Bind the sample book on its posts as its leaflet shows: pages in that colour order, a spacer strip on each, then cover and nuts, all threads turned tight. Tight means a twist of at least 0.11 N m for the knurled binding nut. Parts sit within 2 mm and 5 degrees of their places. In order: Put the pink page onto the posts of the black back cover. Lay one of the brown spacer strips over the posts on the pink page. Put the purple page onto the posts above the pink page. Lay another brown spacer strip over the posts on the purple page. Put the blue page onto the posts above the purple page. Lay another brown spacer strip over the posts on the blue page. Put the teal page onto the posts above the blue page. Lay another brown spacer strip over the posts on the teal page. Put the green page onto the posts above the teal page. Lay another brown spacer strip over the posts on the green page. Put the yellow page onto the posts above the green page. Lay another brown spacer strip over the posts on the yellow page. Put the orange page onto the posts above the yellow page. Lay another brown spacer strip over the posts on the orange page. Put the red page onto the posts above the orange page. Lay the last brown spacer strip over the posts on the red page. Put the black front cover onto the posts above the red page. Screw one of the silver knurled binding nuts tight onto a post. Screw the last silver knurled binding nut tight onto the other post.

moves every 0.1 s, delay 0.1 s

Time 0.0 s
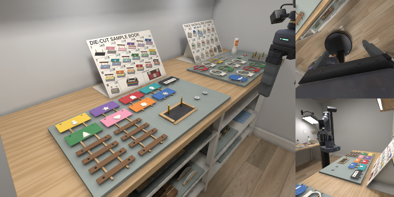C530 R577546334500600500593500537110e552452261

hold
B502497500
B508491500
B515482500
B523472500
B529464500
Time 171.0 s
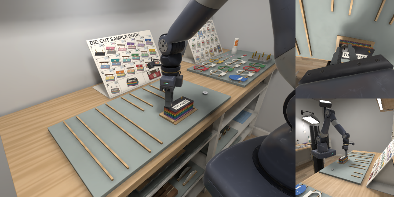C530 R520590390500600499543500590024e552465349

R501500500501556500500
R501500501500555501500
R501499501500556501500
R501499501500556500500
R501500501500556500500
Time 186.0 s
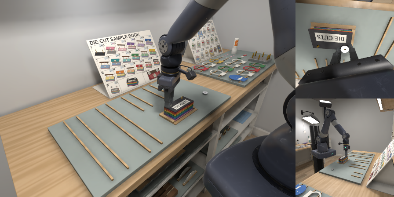C530 R519590390500600500456500410031e552465349

hold
R501498500
R501493500
R503488501500498500500
R512488509500489500500
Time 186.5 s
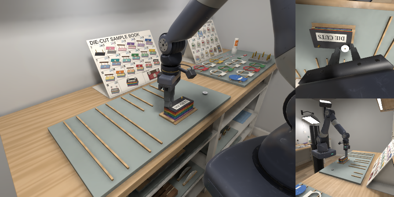C530 R520589390500600500455500411034e553465348

R522491519500477500506
R531494527500463500500
R537497532500453500500
R539499534500448500500
R539501534501447500500
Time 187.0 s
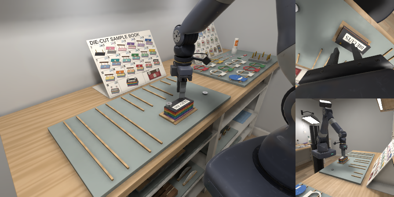C530 R532585401500600500505500400040e560464351

R539503534501447500500
R539506533500447499500
R538510532500447499500
R537513532501446499500
R534513529501447500500
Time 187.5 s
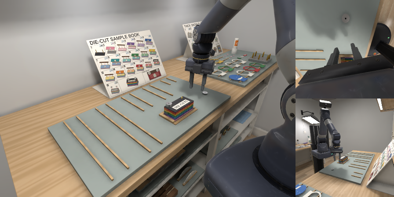C530 R556589421500600499592500460040e569468363

R529511525500449500500
R522507519500458499500
R515505513501470499500
R509503507501484500500
R505501504
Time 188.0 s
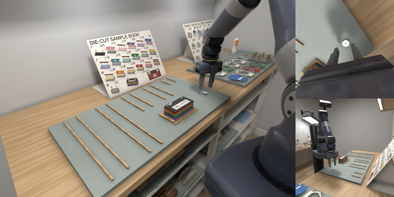C530 R568594432500600500595500531040e575475372

R503500501500499500500
R502500500
hold
hold
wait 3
R499499498
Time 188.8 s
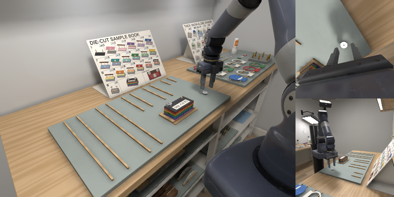C530 R570594433500600500593500536040e576476373

hold
hold
hold
R499507499
R498514499
R499515499
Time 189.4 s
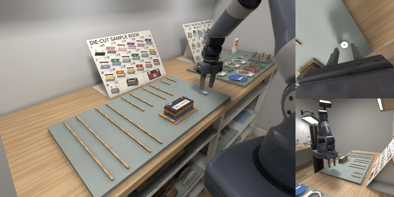C530 R569595432500600500593500535040e576476373

R500512499
R500508499
R500504500
hold
hold
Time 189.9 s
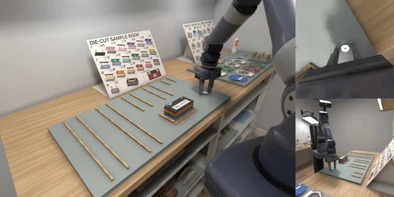C530 R568601432500600500593500535040e575479376

R501500499500500500477
hold
hold
hold
hold
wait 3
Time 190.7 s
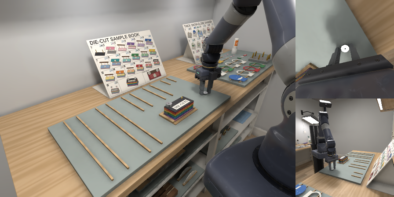C530 R569602432500600500593500535028e575479377

hold
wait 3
R500494499
R500487499500498500500
R498479498500489500500
R496473496500478500500
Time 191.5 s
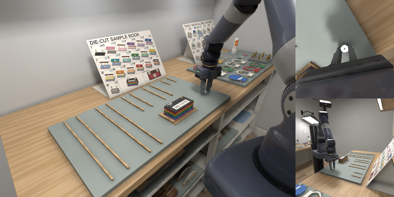C530 R568599432500600500593500537023e575478375

R490469490500465500500
R484467485500455500500
R479470481500451500500
R476475478500449500500
R472482475500449500500
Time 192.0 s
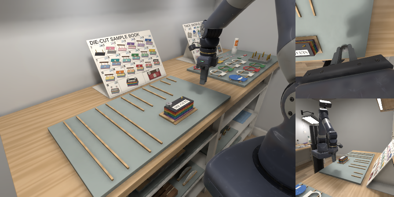C530 R563585428500600500557500582023e573469364

R470488473500449500500
R469494472500449500500
R470498473500450500500
R472501475500450500500
R476502478500450500500
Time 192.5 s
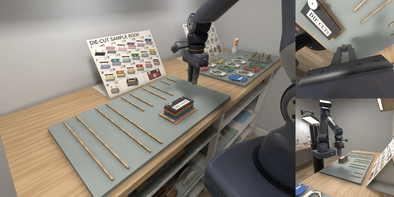C530 R545578413500600500456500590023e567463353

R482503484499450500500
R488503488499451500500
R493502493500460500500
R496500496500471500500
R499500498500485500500
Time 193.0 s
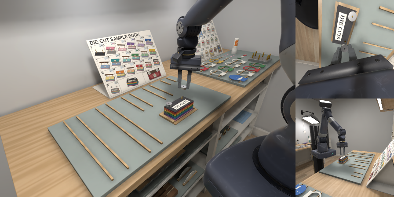C530 R535579405501600500402501522023e563462350

R500500499500495501500
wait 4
R501499500
hold
hold
R501500500
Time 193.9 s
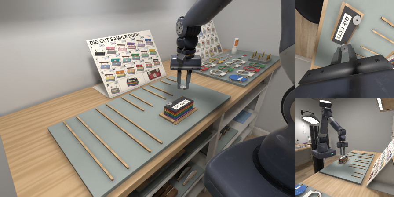C530 R535579404500600500400500508023e563462350

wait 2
R500504500
R500509500
R501514500
R501515499
R501513499
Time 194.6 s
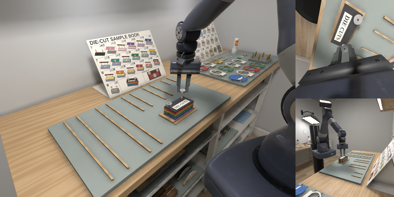C530 R535584405500600500400500508023e562463352

R500510499
R500507500
R501506500
R501504500
R501503500
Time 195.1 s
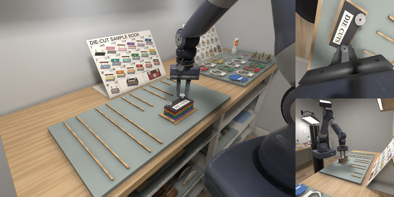C530 R535589405500600500400500508023e560466355

hold
R501501500
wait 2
R501501500500524500500
R501501500500547500500
R501501500500555500500
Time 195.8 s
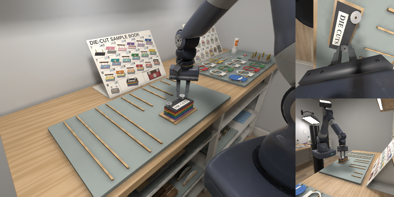C530 R535589404500600500405500532023e560466356

R501501500500556500500
R501501500500557500500
R501501500501557500500
R501501500501557500500
R501501500500557500500
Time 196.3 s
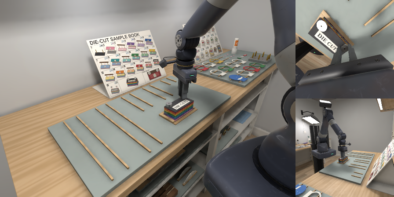C530 R535589404500600500480500598023e560466356

R501501500500557501500
R501501500501557501500
R501501500500556500500
R500501500500556500500
R500501500500556500500
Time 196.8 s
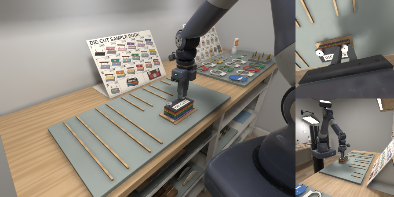C530 R535589404500600499576500565023e560466356

R501501500500556500500
R501501500500556500500
R501501500500557500500
R501501500500557500500
R501501501501557500500
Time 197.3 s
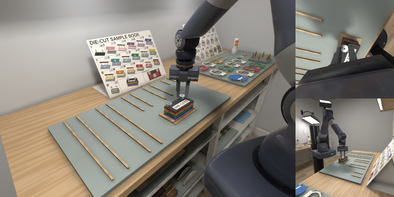C530 R535589404500600500594500466023e560466356

R501501501501557500500
R501501501500556501500
R501501501500556501500
R501501501501556500500
R501501501501557500500
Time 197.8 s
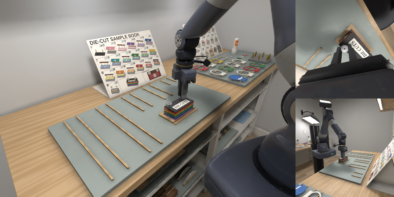C530 R535589404500600499517500401023e560466356

R501501501501557500500
R501501500500557500500
R502501500500553500500
R502501500501533500500
R501501500501512500500
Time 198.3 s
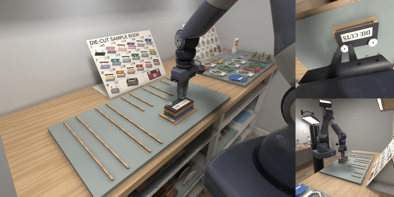C530 R535589404500600500427500432023e560466356

hold
hold
R501501500500500500510
hold
hold
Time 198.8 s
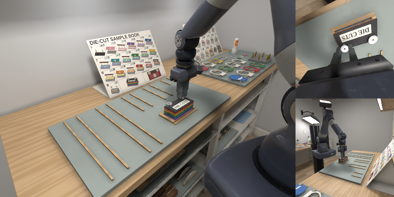C530 R535590404500600500424500435029e560466356

hold
R501499499500496500500
R501499499500477500500
R501499500500456500500
R501499500500446500500
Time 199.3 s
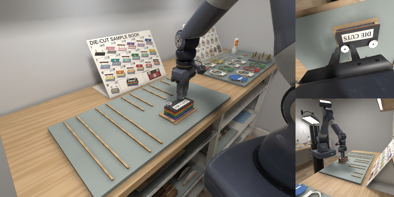C530 R535590404500600500441500419033e560466356

R500500500500444500500
R500500499500445500500
R501499499500444500500
R501499500500444500500
R501499500500444500500
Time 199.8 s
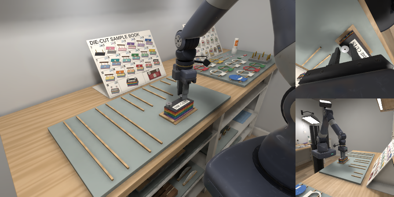C530 R535590404500600500541500409033e560466356

R501500500500444500500
R501500499500444500500
R500500499500444500500
R500499499500444500500
R501499500500445500500
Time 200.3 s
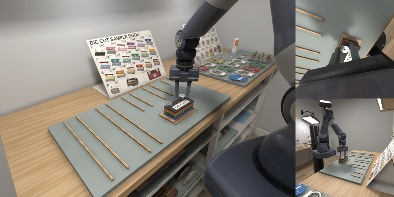C530 R535590404500600500600500492033e560466356

R501499500500444500500
R501499500500444500500
R501500499500444500500
R501500499501445500500
R501499500501444500500
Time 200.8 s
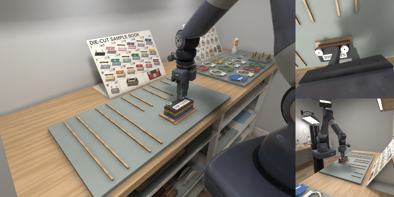C530 R535590404500600500556500583033e560466356

R500499500500445500500
R500499500500445499500
R501499499500444499500
R501499499500444500500
R501500500500445500500
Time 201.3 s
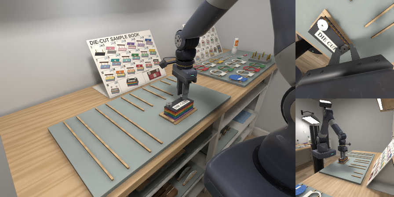C530 R535589404500600500456500590033e560466356

R501500500500444500500
R501499499500444500500
R501499499500448500485
R500500500500468500500
R500500500
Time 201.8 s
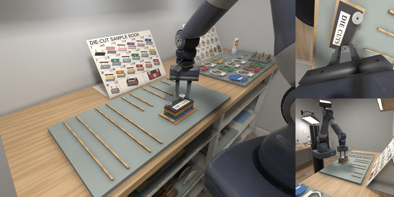C530 R535589404500600500402500518031e560466356

hold
R501500499500504500500
R501500499500523500494
R501500499500544500500
R501500499500554500500
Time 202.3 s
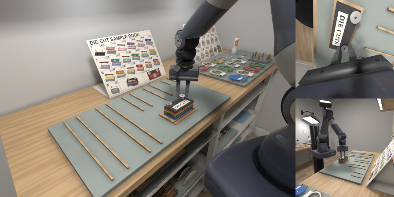C530 R535590404500600500405500532023e560466356

R501500500500556500500
R501500500500557501500
R501500500501556501500
R500500500500555500500
R500500500500556500500
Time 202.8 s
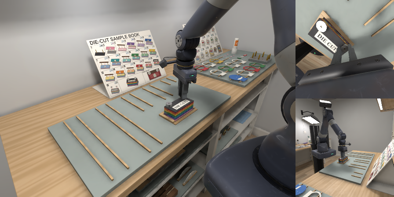C530 R535590404500600500471500596023e560466356

R500500500501556500500
R500500500501556501500
R501500500500556501500
R501500500500556500500
R501500500500556500500
